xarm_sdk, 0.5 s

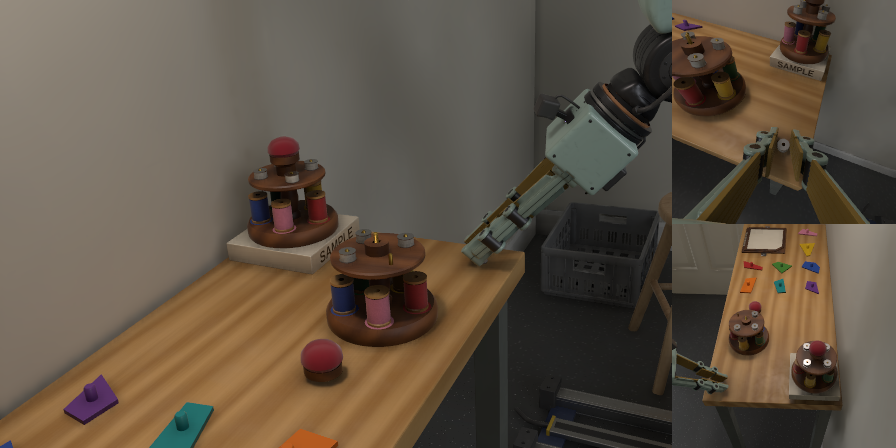R 576 -508 30, 17 -66 -73, -97 -25 0, 22. Camera 1490 -179 487, -78 -48 -39, -49 87 -9
arm.set_servo_cartesian([575.9, -507.8, 30.1, 180.0, -42.8, -75.7])
arm.set_gripper_position(108)

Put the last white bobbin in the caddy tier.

arm.set_servo_cartesian([579.7, -507.8, 44.7, 180.0, -42.8, -75.9])
arm.set_gripper_position(51)
